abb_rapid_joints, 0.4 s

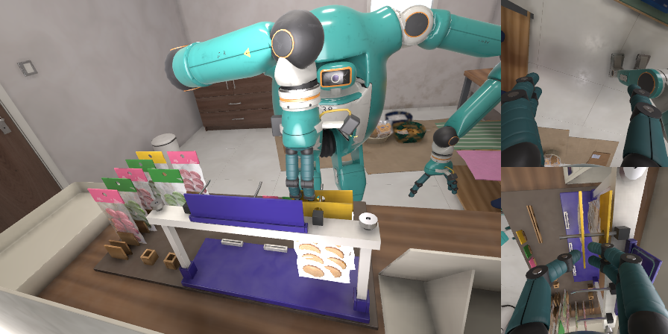R joints 95 52 -66 83 90 -95 69, 550 -174 1021, 8 -3 -100, 95 -30 8, 10, tips 0 -14 145, 12 13 146, -12 13 146. L joints 26 75 -92 116 -161 42 -7, 117 364 589, 0 0 -100, -1 -100 0, 126, tips 0 75 145, 12 -74 147, -12 -74 147. Torso joints 474. Base. Camera 909 -218 1298, -85 -10 -52, -1 98 -18
T_ROB_R: MoveAbsJ [94.9,52.1,-66.5,83.0,89.6,-95.2,68.5], vmax, fine, tool0;
T_ROB_R: g_MoveTo 9.6;
T_ROB_R: Set_thumb [0.0,-13.9,144.7];
T_ROB_R: Set_index [11.5,12.9,146.2];
T_ROB_R: Set_middle [-11.5,12.8,146.2];
T_ROB_L: MoveAbsJ [25.7,75.0,-91.7,115.8,-161.1,41.8,-6.7], vmax, fine, tool0;
T_ROB_L: g_MoveTo 126.1;
T_ROB_L: Set_thumb [0.0,75.1,145.4];
T_ROB_L: Set_index [11.5,-74.1,146.5];
T_ROB_L: Set_middle [-11.5,-74.1,146.5];
Set_torso [474.0];
Set_base [0.0,0.0,0.0];

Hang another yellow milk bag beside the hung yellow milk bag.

T_ROB_R: MoveAbsJ [96.3,51.9,-65.9,83.0,90.7,-97.1,68.6], vmax, fine, tool0;
T_ROB_R: g_MoveTo 11.7;
T_ROB_R: Set_thumb [0.0,-15.1,145.3];
T_ROB_R: Set_index [11.5,13.5,146.3];
T_ROB_R: Set_middle [-11.5,13.3,145.8];
